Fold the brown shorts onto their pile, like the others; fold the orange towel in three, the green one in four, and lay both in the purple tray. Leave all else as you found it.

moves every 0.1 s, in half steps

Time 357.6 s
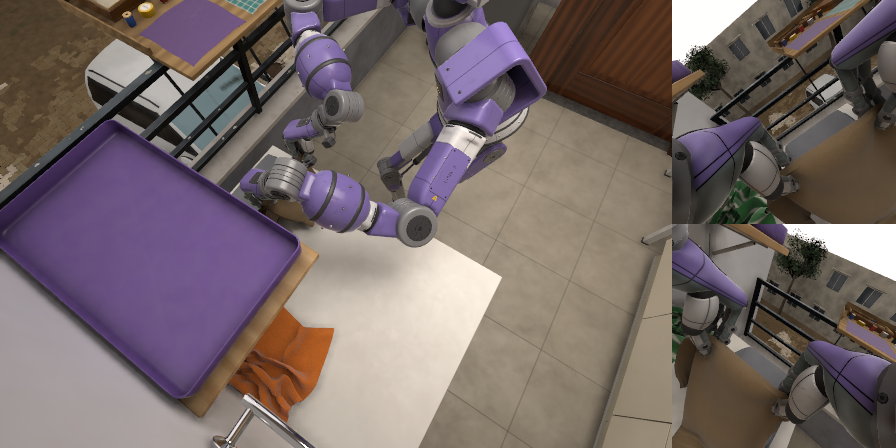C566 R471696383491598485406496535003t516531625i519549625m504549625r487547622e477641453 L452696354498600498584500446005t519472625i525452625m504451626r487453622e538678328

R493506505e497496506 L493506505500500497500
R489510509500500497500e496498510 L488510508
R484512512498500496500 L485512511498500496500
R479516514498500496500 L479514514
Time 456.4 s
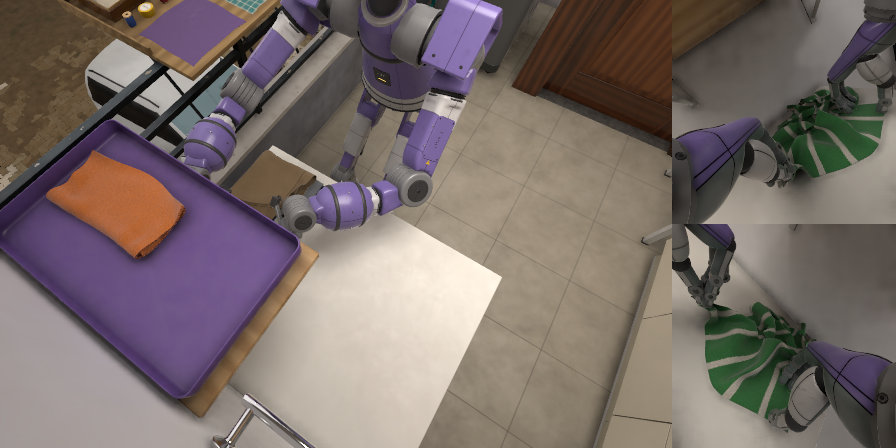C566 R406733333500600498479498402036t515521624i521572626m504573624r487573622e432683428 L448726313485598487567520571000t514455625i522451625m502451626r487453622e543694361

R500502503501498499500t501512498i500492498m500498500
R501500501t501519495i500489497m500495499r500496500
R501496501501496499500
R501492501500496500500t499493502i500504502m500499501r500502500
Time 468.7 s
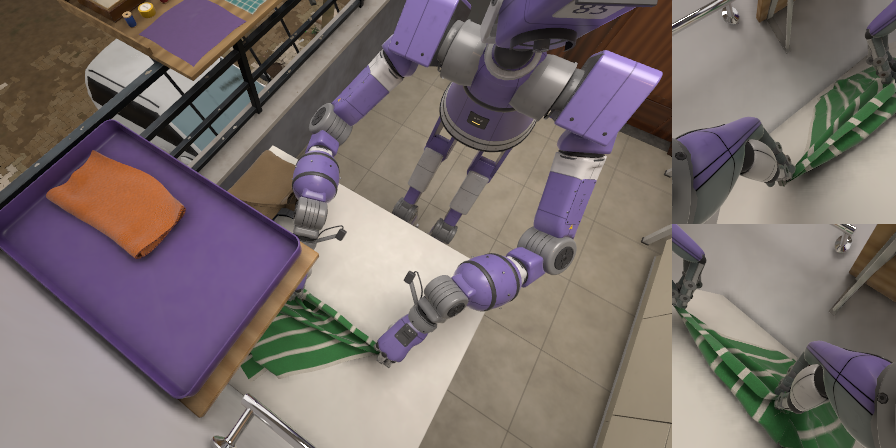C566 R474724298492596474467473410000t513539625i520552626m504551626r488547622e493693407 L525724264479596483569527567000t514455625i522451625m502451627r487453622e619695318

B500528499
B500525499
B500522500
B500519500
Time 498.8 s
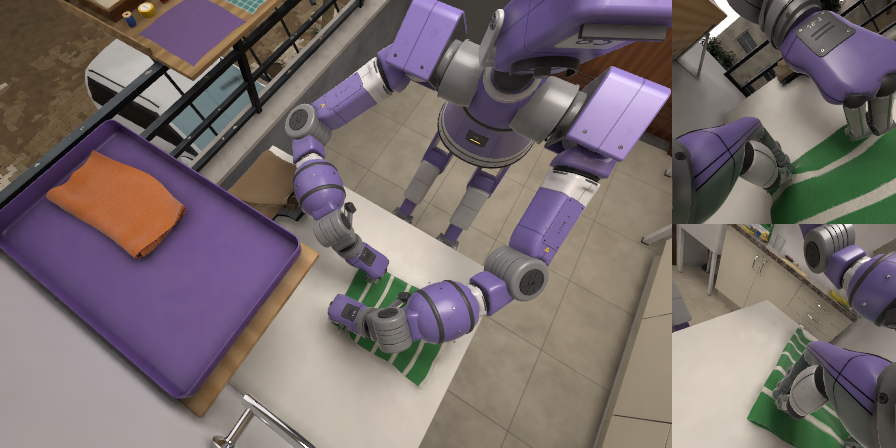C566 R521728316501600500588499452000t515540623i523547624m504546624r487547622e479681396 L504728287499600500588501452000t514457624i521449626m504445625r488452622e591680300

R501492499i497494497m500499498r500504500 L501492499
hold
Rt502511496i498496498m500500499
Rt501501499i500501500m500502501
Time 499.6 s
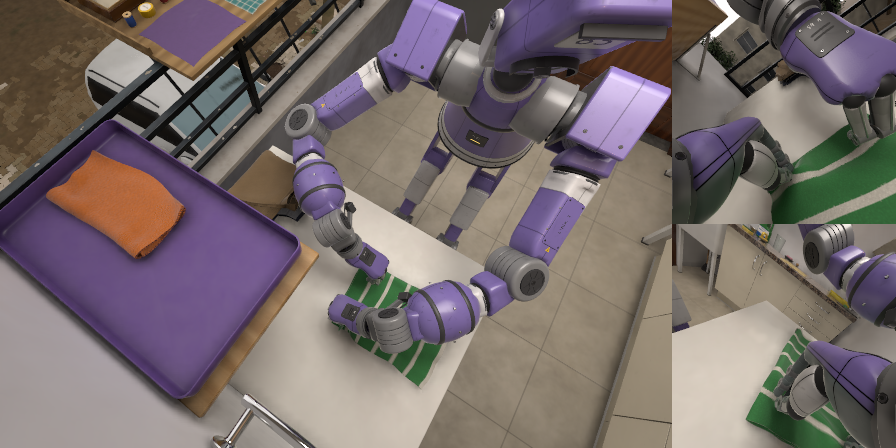C566 R520728316501600500588499452002t514536624i522554627m504553626r487555622e479681396 L503728287499600500588501452000t514456623i521448626m504444625r487449622e591680300

R494512497t501472501i500529501m500529502r500530500 L496512504t501528502i501468501m500474500r499468501
R496506496t500477500i499524499m500521500 L496508504t501532501i500476500m500478500r500472499
R497502497500500503500t500487499i499514498m500514499 L499502504499500499500i499482499m500484500r501483498
R497500497m500508498r501506499 L500500503m500493500r501493498
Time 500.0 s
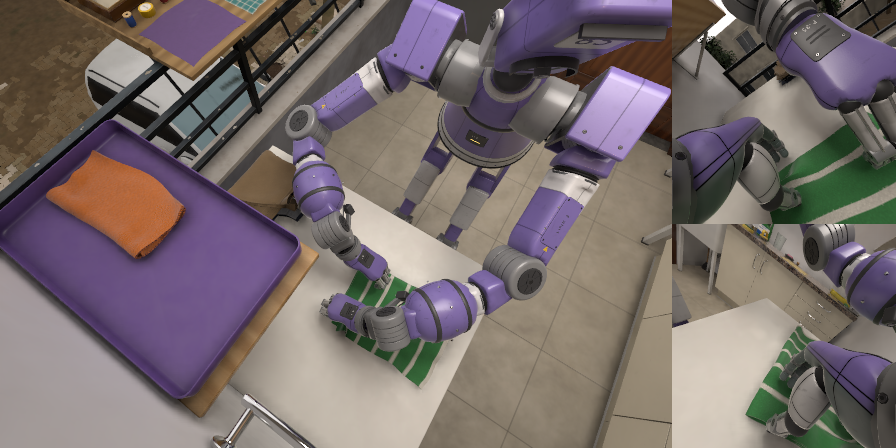C566 R519729315500600500588500452054t514511624i521582626m504578626r487582622e479681395 L503729288500600500588500452054t515488625i521419626m504419625r487418622e591680300

R497500497t501499500i500502499m500506499 L499500501500500497500i500496499
L499500501500500497500
Lr500499500
L501500501499500499500
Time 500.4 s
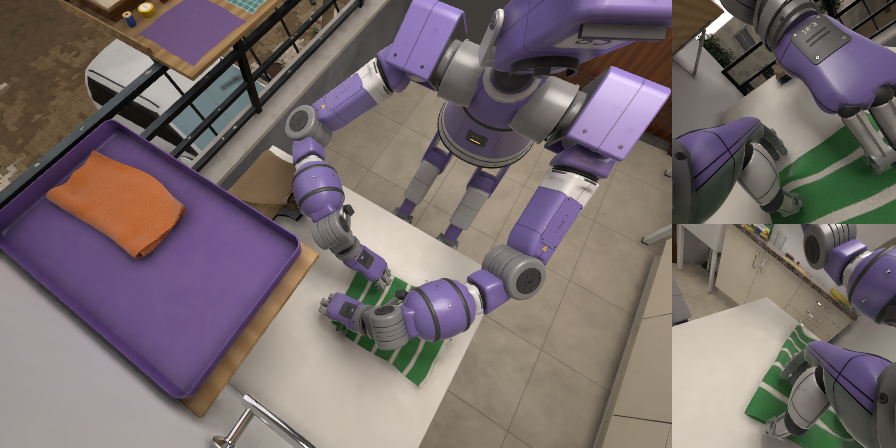C566 R519729315500600500588500452058t515510624i521583625m504583625r488584622e479681395 L503729288501600500588499452058t515490624i521417625m504417625r487416621e590680301

L501500501
L500498503
R500498500
L501498501
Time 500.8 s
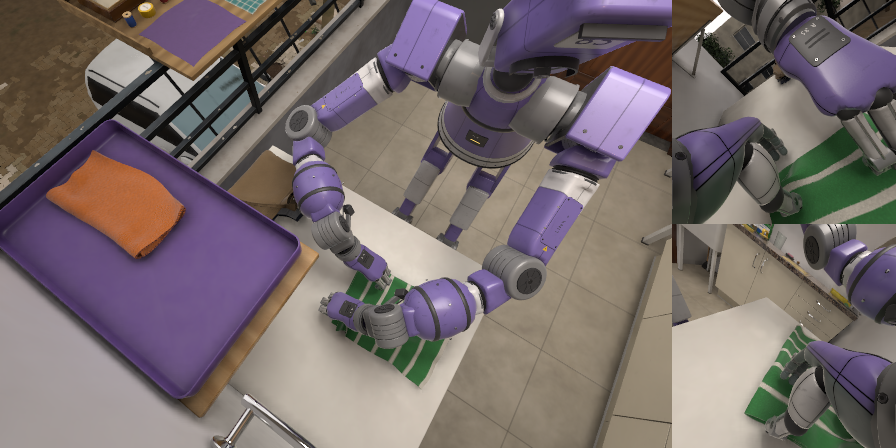C566 R519729315500600500588500452058t515510624i521583625m504583625r488584622e479681395 L503729288501600499588498452058t515490624i521417625m504417625r487416621e590680300

R500498500
R500498500 L500498500
R500496500 L500498500
hold
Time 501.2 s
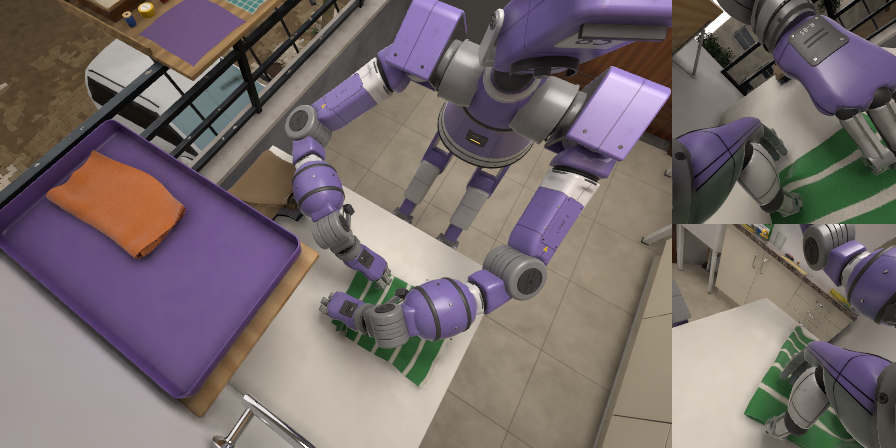C566 R519728315500600500588500452058t515510624i521583625m504583625r488584622e479681395 L503729288501600499588498452058t515490624i521417625m504417625r487416621e591680300

L500498500
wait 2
R497502500 L500502500
R496504502 L500506500
R496508502 L499510501
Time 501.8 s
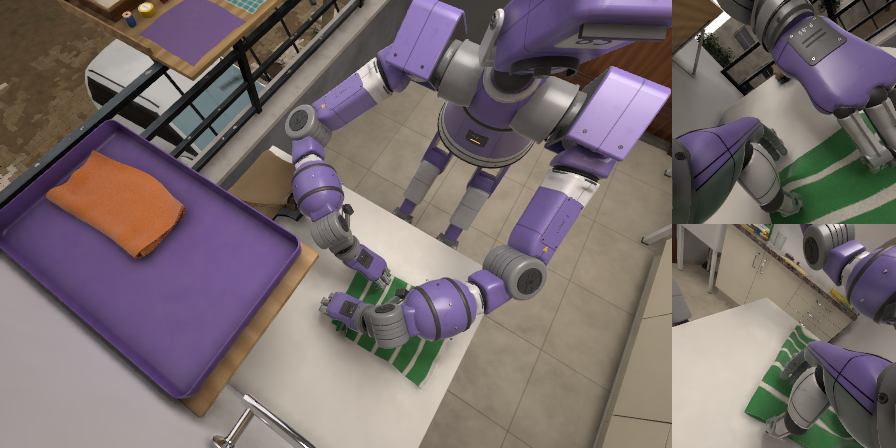C566 R519729315500600500588500452058t515510624i521583625m504583625r488584622e479681395 L503729288501600499588498452058t515490624i521417625m504417625r487416621e591680300

R494512503 L496512502
R496516502499500499500 L499514501
R496518502 L500516500
R500516500 L500516500
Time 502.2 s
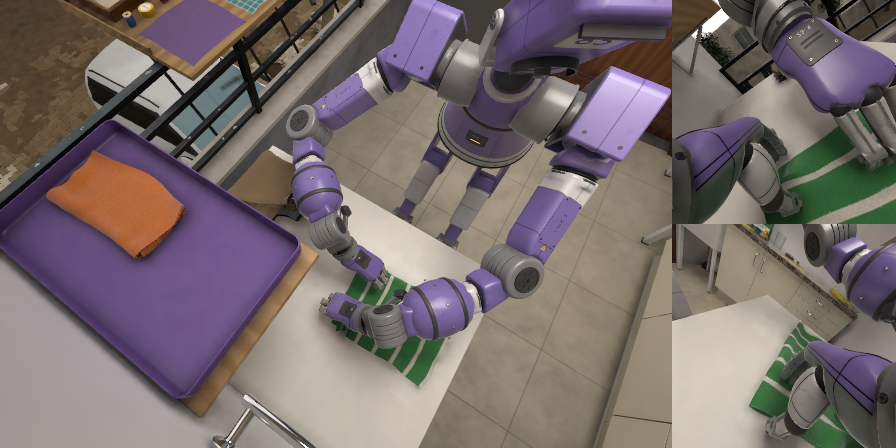C566 R518732315501600499588499452058t515510624i521583625m504583625r488584622e480682396 L503732288501600499588498452058t515490624i521417625m504417625r487416621e590681301

R500514500 L500514500
R500512500 L500512500
R500508500 L500508500
L500506500
hold
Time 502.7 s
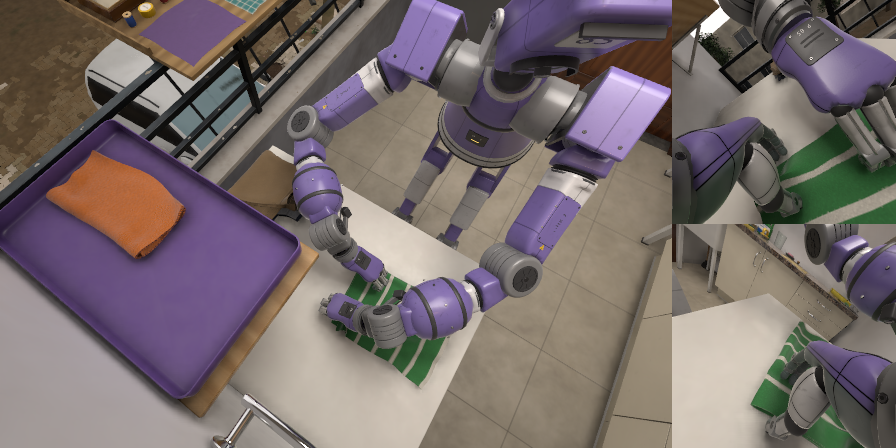C566 R518734315501600499588499452058t515510624i521583625m504583625r488584622e480683396 L503734289501600499588499452058t515490624i521417625m504417625r487416621e589682302

hold
R501506499501500499500t500502500i500499500m500499501r500499500 L503504497t500498500i500502500m500501500r500501500
R504506498t500506500i500495500m500495501r500495500 L506506497t500494500i500505500m500505500r500505500
R504506498t500506500m500495500 L507506495m500505500
R506506497i500495500m500495500r500495500 L507506495i500505500r500505500
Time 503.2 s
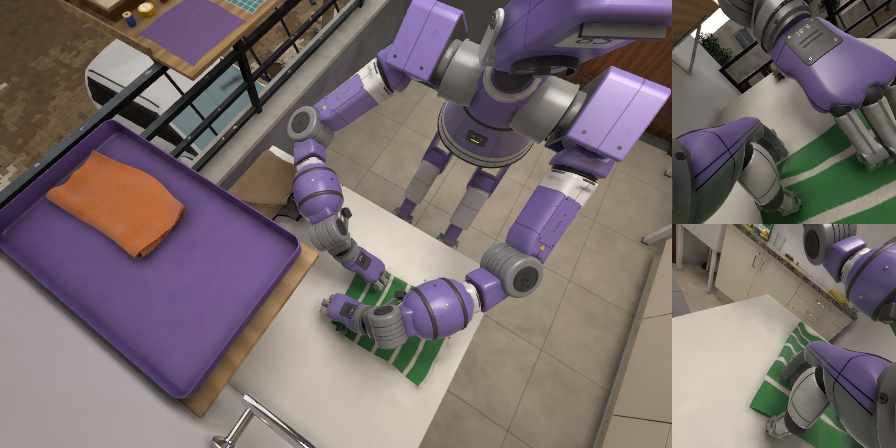C566 R518734315502600499588498452052t515512625i521580625m504580625r488581622e481683395 L503734288501600499588499452052t515487624i521420625m504421625r487420621e590682302

R504506498t500505500i500495500m500495500r500495500 L507506495t500495500i500505500m500505500r500505500
R504506498499500499500i500495500m500495500r500495500 L507506495r500505500
R506506497i500495500m500495500r500495500 L507506495t500496500i500505500m500504500r500505500
R507506498t500505500i500495500m500495500r499495500 L508506497t499496500i500505500m500504500r500505500
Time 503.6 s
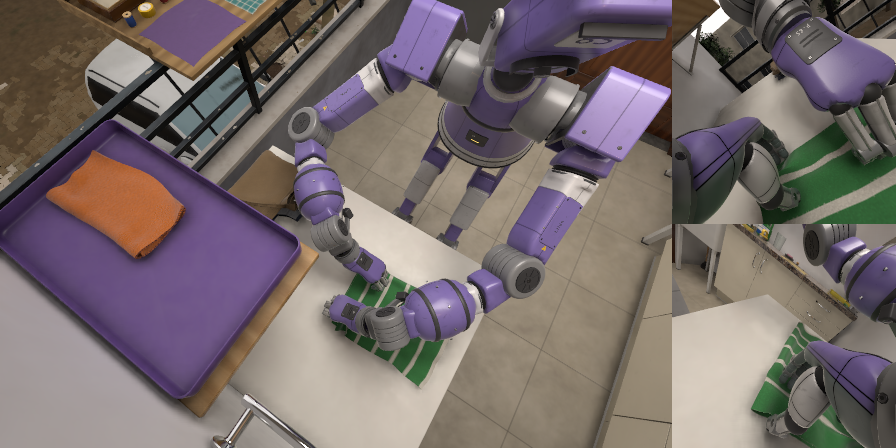C566 R519734314502600498588498452047t515513625i521575625m504575625r488576622e481683395 L504734288501600499588499452044t516483624i521423625m504425625r487425621e591682301

R508506497501500499500i500495500m500495500r499495500 L508506497t499496500m500504500r500505500
R507506495i500495500m500495500r500495500 L507506495501500501500t500496500i500505500m500504500r500505500
R506506497500500497500t500506500i500495500m500495500r500495500 L507506495t500496500i500505500m500505500r500505500
R506506497t500507500i500495500m500495500r500495500 L507506495t500496500i500505500r500505500
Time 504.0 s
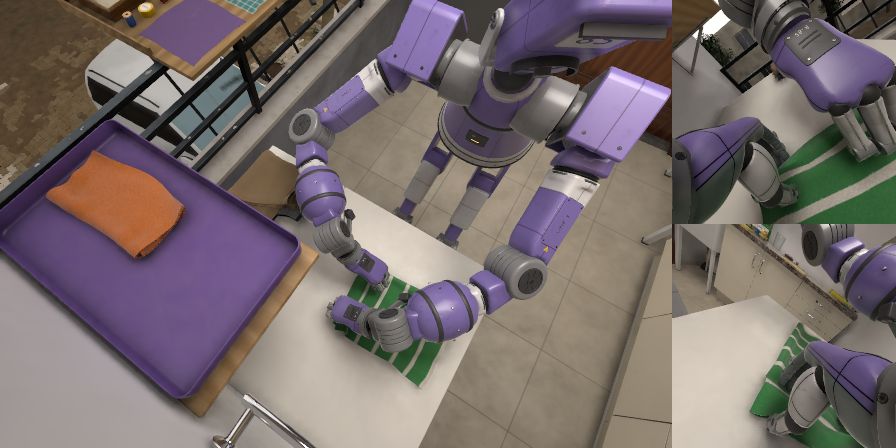C566 R520734313502600499588498452041t515513625i521569625m504569625r487570622e481683394 L505734287500600500588500452035t515479624i521428625m504430625r487431621e592682301

R507506498i500495500m500495500r500495500 L507506495i500505500m500505500r500505500
R507508498t500508500i500495500m500495500r500495500 L507506495t500497500i500505500m500505500r500505500
R507508498t500509500i500494500m500495500r500495500 L507506495t500497500i500505500r500505500
R506508497i500494500m500495500r500495500 L507506495t500497500i500505500m500505500r500505500
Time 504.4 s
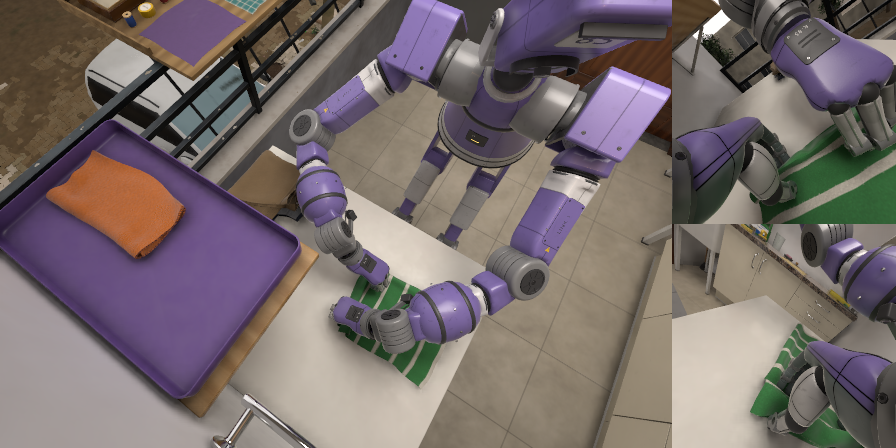C566 R522734313502600499588497452032t514515625i521563626m504562625r487563622e482684394 L507734286500600500588500452024t515474624i521433625m504436625r487438622e593683301

R507508495t501510499i500494500m500495500r500495500 L507506495i500505500m500505500r500505500
R507508495t501511499i500494500m500495500r500495500 L507506495t500497501i500506500m500505500r500505500
R508508497498500496500t501511499i500494500m500495500r500495500 L507506495i500506500m500505500r500505500
Rt500509500i500494500m500495500r500495500 L507506495t500496501i500507500m500505500r500505500
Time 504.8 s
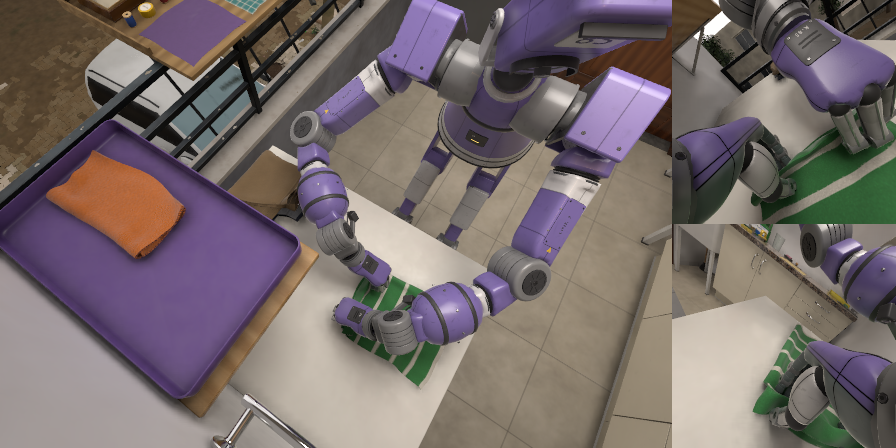C566 R523734312503600498588497452018t515522625i521555626m504556625r487557622e482684393 L507734286500600500588500452016t515470624i521438626m504441626r487444622e594683300

Rt500508500i500494500m500495500r500495500 L506506497t500495500i500507499m500505500r500505500
R503508500t500509500i500493499m500495500r500494500 Lt500495500i500508499m500506500r500505500
Rt500510499m500495500r500494500 Lt500494500i500507500m500506500r500505500
Rt500511499m500495500r500495500 Lt500494500i500506500m500506500r500505500
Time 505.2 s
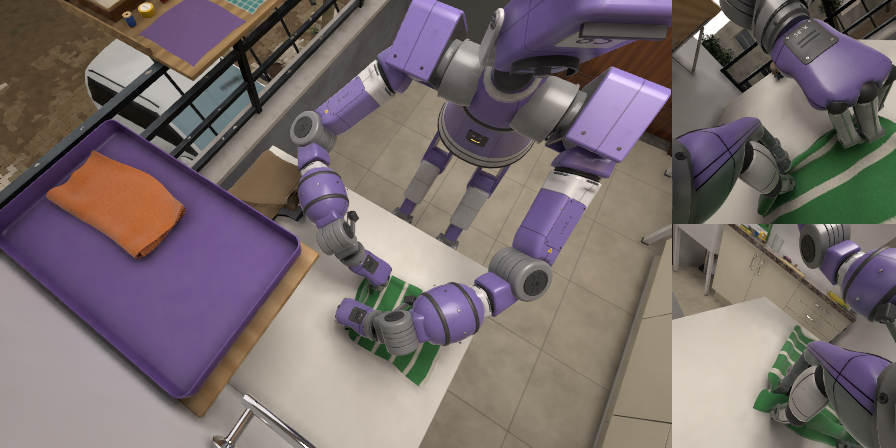C566 R523733312503600498588496452008t514526625i521548625m504550626r487550622e482684393 L508734286500600499588500452006t515467625i521445626m504447626r487450622e595683300

Rt501511499 Lt500497499i500507498m500507499r500503500
Rt501511499 Lt500493498m500504498
R500508500500500500500t501507498i499500500m500498499 Lt500486496i499508497m500505497
Rt501513497i499496499m500496498 Lt500481494i498510496m501505496
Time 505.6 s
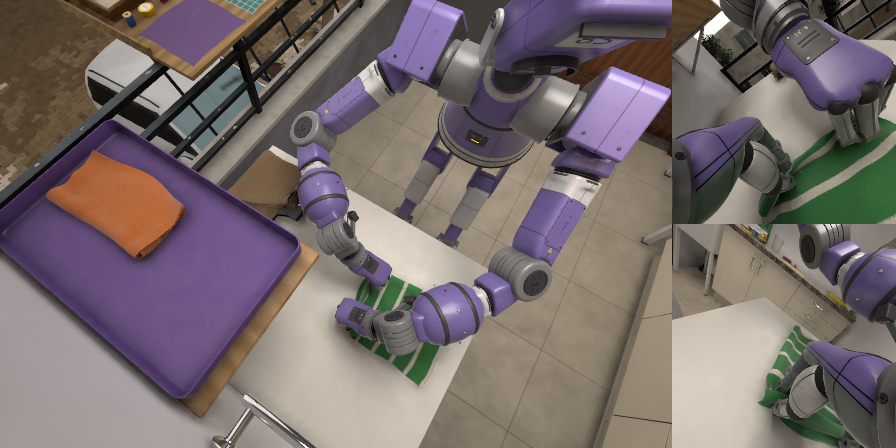C566 R523733312503600498588496452003t514531626i521549625m504548626r487548622e482684393 L508734286500600499588500452002t516466625i522448626m503449626r487453622e595683300

Rt502518494i499493497m501495497 Lt501480494i498511496m501506497
Rt502520494i499491496m501494497
hold
Rt503519494 Lt501482494
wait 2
Rt504523492i499490496m501493496 L503506497t501478492i499514495m501507497
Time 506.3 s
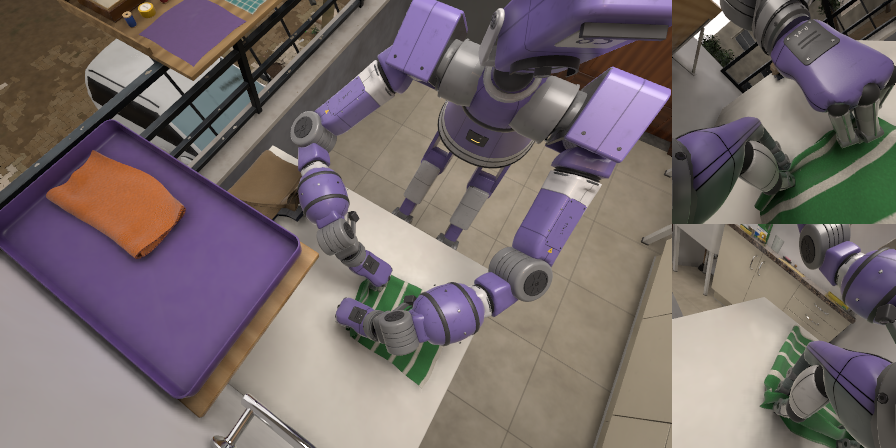C566 R523733312504600497588496452000t513533625i521547624m504548626r487548622e482684393 L508733286500600500588500452001t516465625i520448626m504449626r487453622e595683300

R499506501t504524491 L503504497t501477491m501508496
R500500503i499489495 L503500497t502476491
R501496501e494492497 L504494496i500514494
R501490499501500501500 L504488496
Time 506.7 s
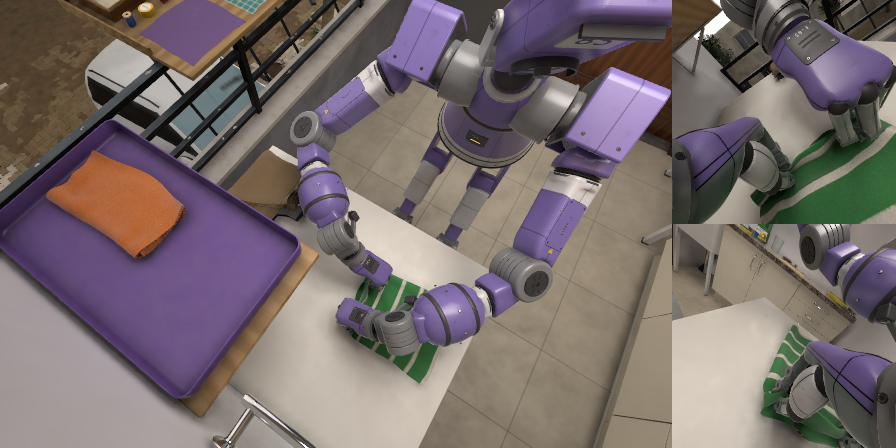C566 R524733312503600498588496452000t514535624i525545624m505548626r487548622e482684393 L509733285500600500588499452000t516464625i520448626m505450626r487453622e595683300

R503484497i495493496 L503482497
R504482498 L501480499
R504482498 L503482497
R504480498501500501500t504521493i496490496 L504482498e507488490
